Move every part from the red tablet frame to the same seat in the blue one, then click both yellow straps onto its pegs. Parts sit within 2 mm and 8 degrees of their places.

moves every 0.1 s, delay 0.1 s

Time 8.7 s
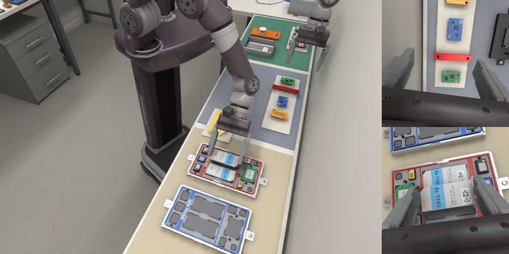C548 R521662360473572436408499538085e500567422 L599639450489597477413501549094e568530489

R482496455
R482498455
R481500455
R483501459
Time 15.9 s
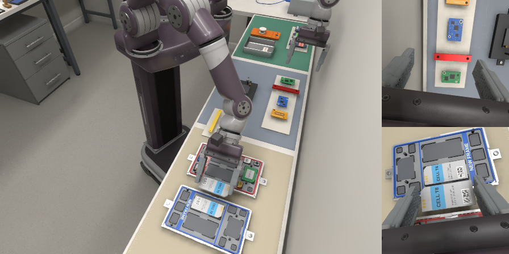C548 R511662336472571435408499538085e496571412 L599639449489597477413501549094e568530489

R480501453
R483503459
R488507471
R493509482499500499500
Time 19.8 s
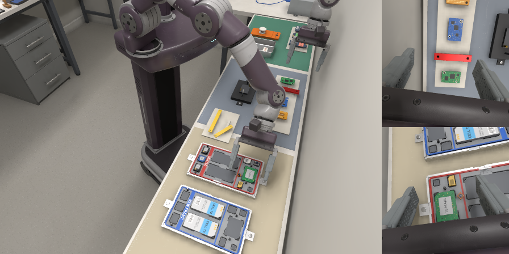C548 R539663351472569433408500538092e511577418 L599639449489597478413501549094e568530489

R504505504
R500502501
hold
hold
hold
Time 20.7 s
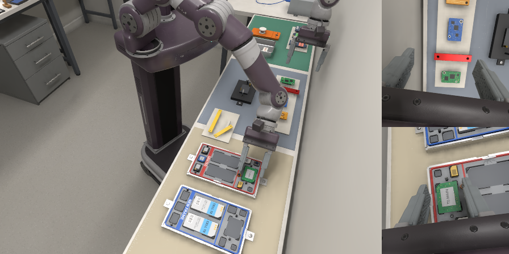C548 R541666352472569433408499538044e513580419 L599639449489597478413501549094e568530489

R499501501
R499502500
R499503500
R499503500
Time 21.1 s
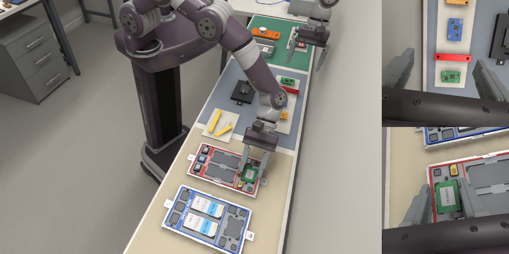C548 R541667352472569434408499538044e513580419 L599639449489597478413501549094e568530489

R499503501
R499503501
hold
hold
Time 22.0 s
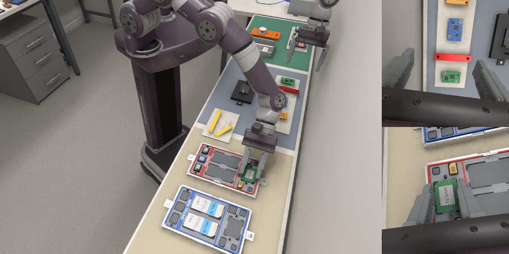C548 R540669352472569433408499538037e514582419 L599639449489597478413501549094e568530489

R499496500500500500496
R499490500
R496484493
R491482479e492492491
R484485464e489497483
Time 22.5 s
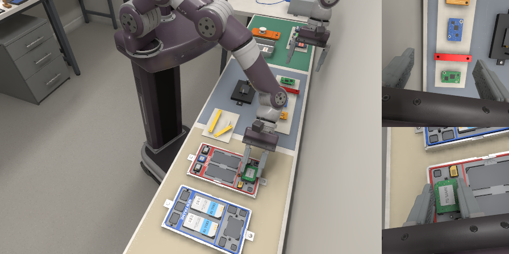C548 R540664350472569433408499538037e512578417 L599639449489597477413501549094e567530489

R480491453e487503476 Le500501500
R479496449
R478499448
R479501450499499500500
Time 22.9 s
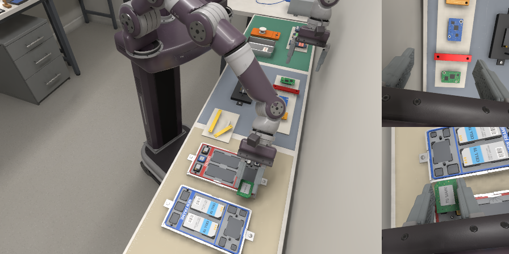C548 R533662334472570434408499539037e508579409 L599639449489597477413501549094e567530489

R481503455
R484507465
R490511478
R495510489
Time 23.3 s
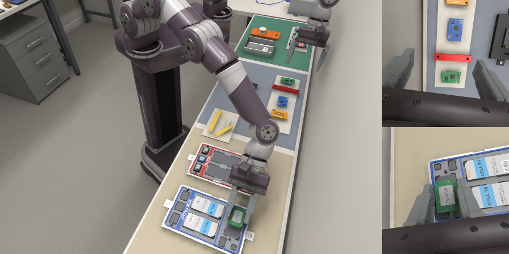C548 R524664314472569434408499538037e504587398 L599639449489597478413501549094e567530489

R498506497
R499502500
hold
hold
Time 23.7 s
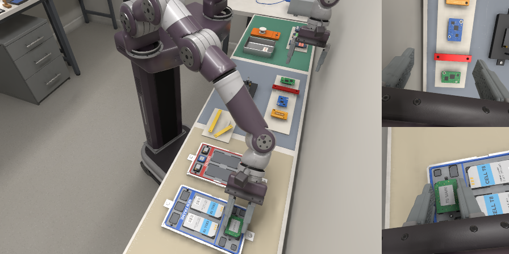C548 R523667312472569433407499538037e503589397 L599639449489597478413501549094e567530489

hold
R499501501
R499503501500501500500
R499504501
R500503501
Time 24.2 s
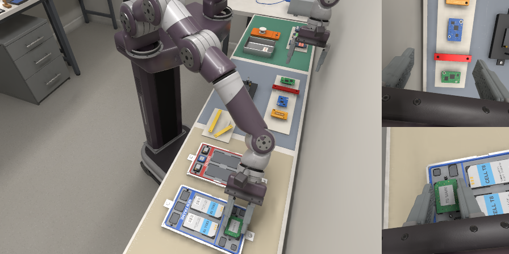C548 R523667312472569434408499538037e504590397 L599639449489597478413501549094e567530489

R500502501
R499502501
hold
hold
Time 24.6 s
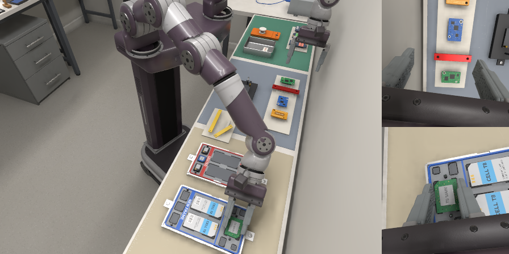C548 R523669312471569434408499539037e504591397 L599639449489597478413501549094e567530489

R499501501500500500510
R499501501500500500507
hold
hold
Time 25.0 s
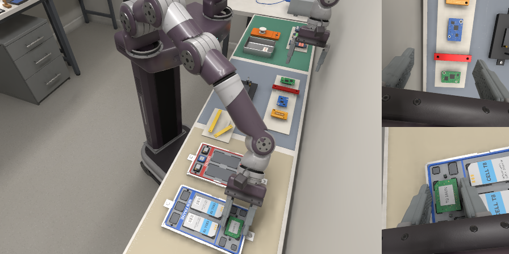C548 R523669312472569433408499539046e504592397 L599639449489597478413501549094e567530489

R498497501
R498492501
R500484504501497500500
R503477513501491499500
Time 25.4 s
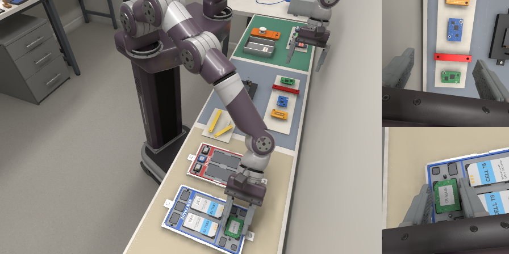C548 R523668312471569433408499539044e504590397 L599639449489597478413501549094e567530489

R505477524501485499500
R507483535502483500500
R508491541502482500500
R509497542502481500500
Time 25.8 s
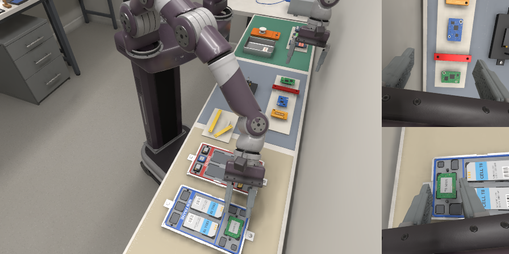C548 R526660321484570431402499521044e500577404 L599639449489597478413501549094e567530489

R509500542502481500500
R510502543503481500500
R509504542503482500500
R508507539502483500500
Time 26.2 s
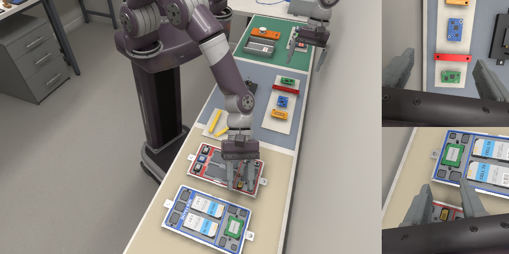C548 R530659338503572431400499495044e494569415 L599639449489597478413501549094e567530489

R506510531502485501500e493500513
R505513520502488501500e498502504
R502512511501493500500e500504500
R500508505e501504499
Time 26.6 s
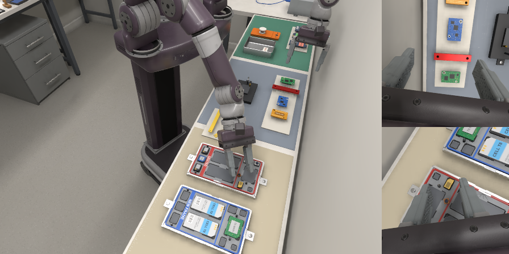C548 R534663351517574435404499474044e491568420 L599639450489597478413501549094e568530489

R500502501
hold
hold
hold
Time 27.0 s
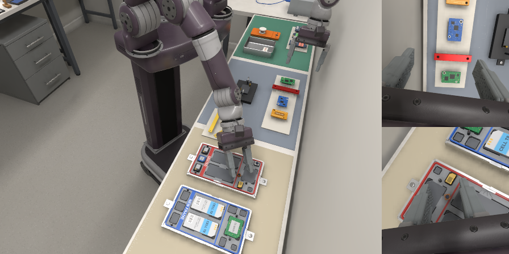C548 R534666352519574435404499471044e491569420 L599639449489597478413501549094e568530489

R499501501500499500472
R500502501
R500503501e502502497
R499503500e503501496
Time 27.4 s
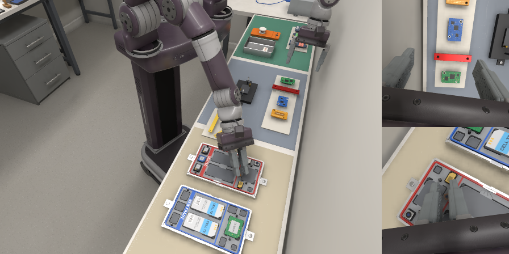C548 R534666352519574435404499471016e491570420 L599639449489597478413501549094e568530489

R499504500e504501496
R499504501e504502497
R499504501e504502497 Le501501499
R499502501e502502497
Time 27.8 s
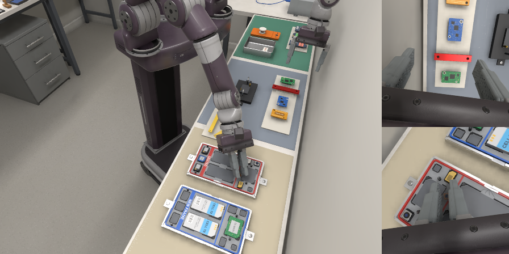C548 R534668352519574435404499471016e493570419 L599639449489597478413501549094e568530488

Re502501498 Le500502500
hold
R499499500
hold
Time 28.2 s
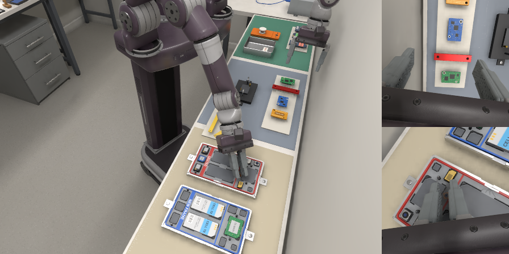C548 R534669352519574435404499471016e493570418 L599639449489597478413501549094e568530488

hold
hold
R499499501500500500492
hold
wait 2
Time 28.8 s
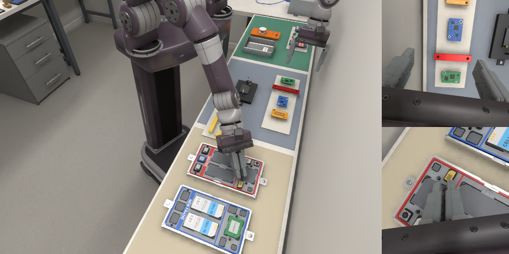C548 R534669352519574435404499471009e493570418 L599639449489597478413501549094e568530488

R500497500
R500492500500500500497
R498485496500502500506
R496478489500507500500
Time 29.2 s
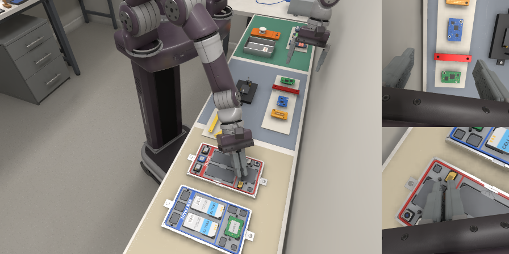C548 R534667351519574436404499471009e493569418 L599639449489597478413501549094e568530488

R494478477500512500500
R492483464500515500500
R489491454500516500500
R488495451499516500500
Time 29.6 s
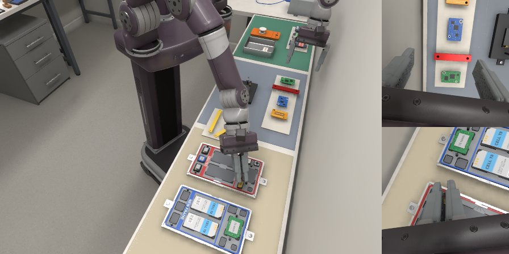C548 R531659340508574433401499488009e496564413 L599639449489597477413501549094e568530488

R488498451499517500500
R489498451499517500500
R489499451499517500500
R489500450499517500500
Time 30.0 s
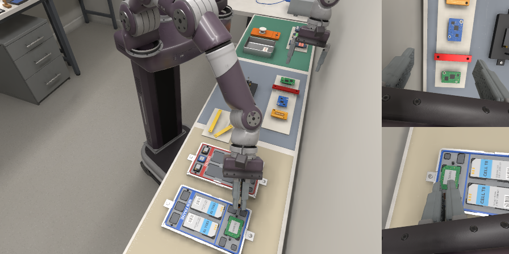C548 R526659320491574434401499512009e500568401 L599639449489597477413501549094e568530489

R490504455499516500500
R491509463499513500500
R493513474499510500500
R496514485499508499500
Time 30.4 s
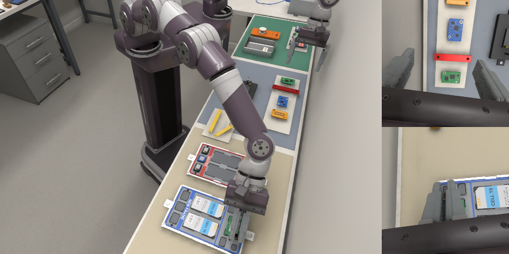C548 R522662302477574437405498533009e502582390 L599639449489597478413501549094e568530489

R498511494499505500500
R499506499499502500500
R499502501
hold
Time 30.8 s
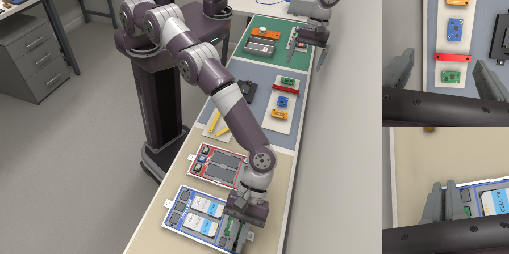C548 R522666300474574438408499538009e503593388 L599639449489597478413501549094e568530489

hold
R499502501
R499504502
R499505502
R499503501
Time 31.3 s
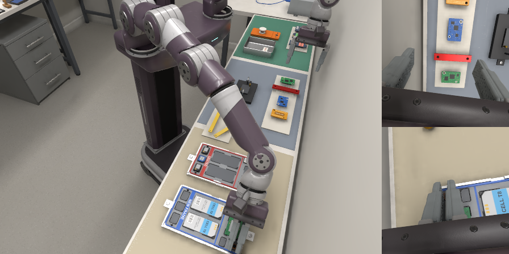C548 R521668300474574438408499538009e503594388 L599639449489597478413501549094e568530489

R499502501
R499502501
hold
hold
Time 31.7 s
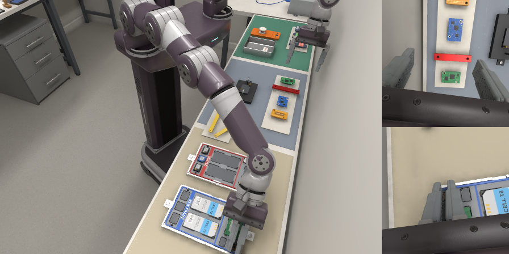C548 R522669300474574438408499538009e503595388 L599639449489597478413501549094e568530489

hold
R499501501500500500510
R499501501500500500507
R499500501
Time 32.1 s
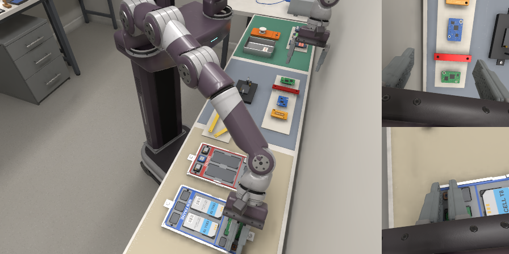C548 R521669300473574438408499538017e503596388 L599639449489597478413501549094e568530489

hold
R499497501
R499492501
R498485507
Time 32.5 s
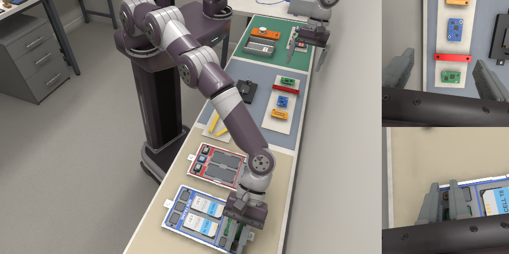C548 R522669300473574438408499538016e503595388 L599639449489597478413501549094e568530489

R494481517
R491482531
R488488543
R486494550
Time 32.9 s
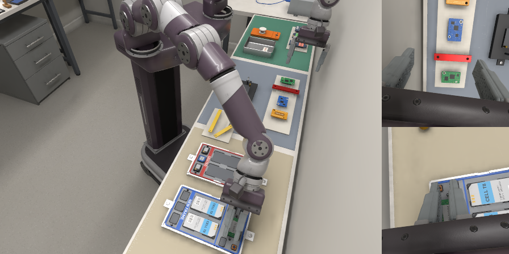C548 R519662310474573437407500538016e502578393 L599639449489597478413501549094e568530489

R484498552
R484499552
R484500551500501501500
R485500551
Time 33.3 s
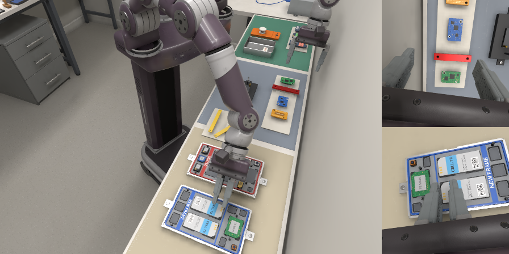C548 R514661329474573437407500538016e500569401 L599639449489597478413501549094e568530489

R485500552
R484500552
R484500551
R485502547
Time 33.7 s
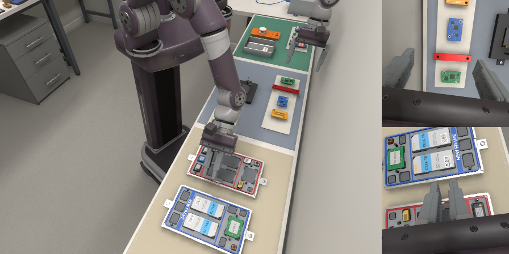C548 R509661349474573437407500538016e498561412 L599639449489597478413501549094e568530488

R487504542
R490506533
R493508522
R495508512
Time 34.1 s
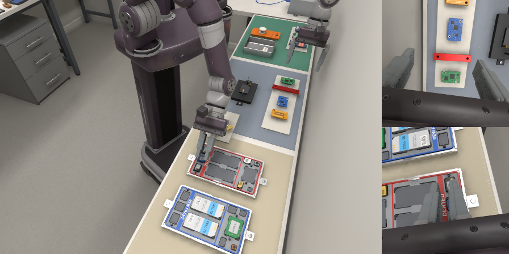C548 R505664366474573437407500538016e497559421 L599639449489597478413501549094e568530488

R497506505
R499503502500500500500
hold
hold
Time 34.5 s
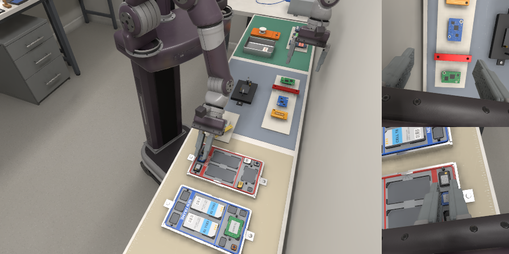C548 R504666367474573437407500538016e498560422 L599639449489597478413501549094e568530488

hold
R500502501500500500512
R501504501
R500505501
R500505501
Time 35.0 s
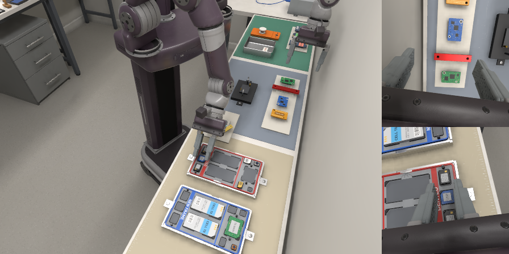C548 R505667367474573437407499538028e498561421 L599639449489597478413501549094e568530488

R499505501
R499503501
R499501501
hold
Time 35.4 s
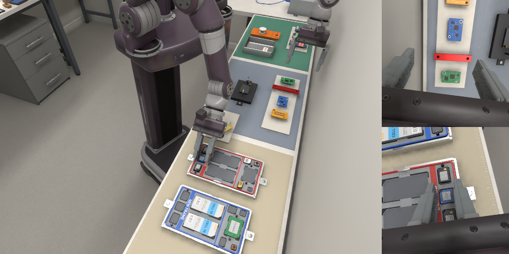C548 R505669367474573437407499538028e499563421 L599639449489597478413501549094e568530488

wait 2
R499499500499499500490
hold
R500500500500500500500
hold
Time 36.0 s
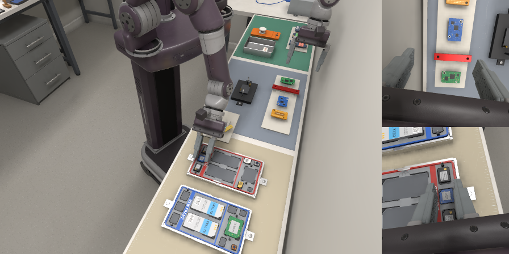C548 R505669367474572436407500537028e499563421 L599639449489597478413501549094e568530488

hold
hold
R499497501500500500496
R499492501
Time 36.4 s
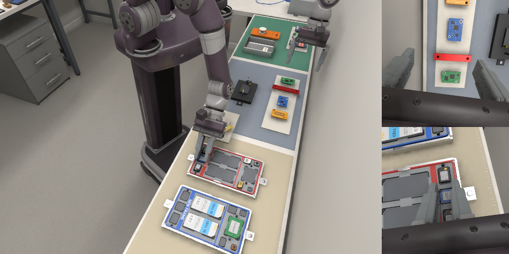C548 R505669367474573436407499538021e499563421 L599639449489597478413501549094e568530488

R497487496
R493484487
R489485475
R484490464
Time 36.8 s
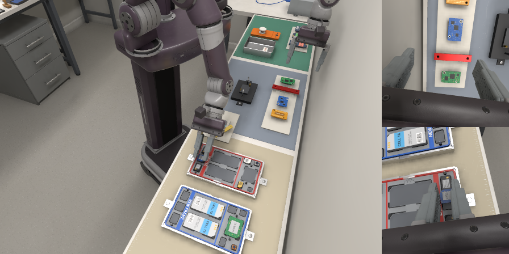C548 R503664364474573437407499537021e497559421 L599639450489597477413501549094e568530488

R482494457
R481497455
R481499456
R480500456
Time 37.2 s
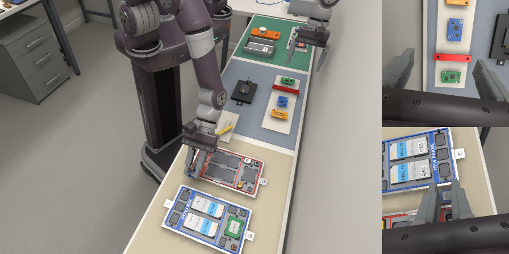C548 R496662346473573437407499538021e491559412 L599639449489597478413501549094e568530488

R482501459
R485503465
R489505474
R493508483
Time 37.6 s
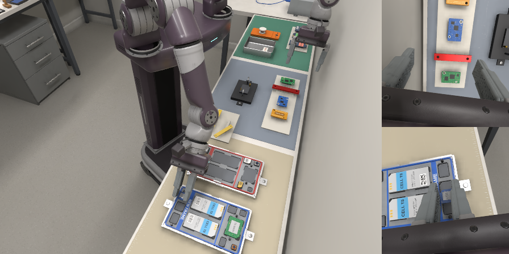C548 R489663330473573437407499538021e486563403 L599639449489597478413501549094e568530489

R496508491
R498505497
hold
hold
